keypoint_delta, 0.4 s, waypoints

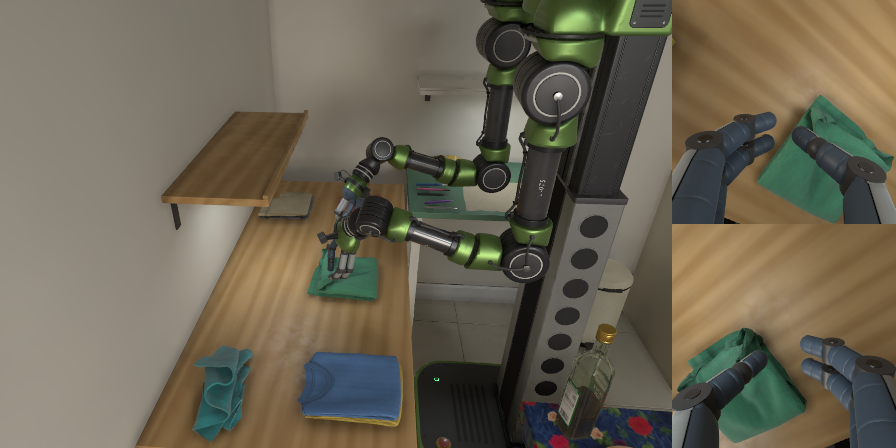R 17 758 1316, -31 95 3, 56 16 81, 29, tips 0 -24 146, 12 23 147, -12 23 147. L -13 757 1048, -30 95 4, -39 -16 91, 14, tips 0 16 145, 12 -15 147, -12 -16 147. Base. Camera 891, 0 51 86, 100 1 0

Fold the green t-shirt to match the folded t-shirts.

R501502491493497486510501517t500488500i500512500m500512500 L506503500503500500497499513t500494498i500505498m500505498 B500500500
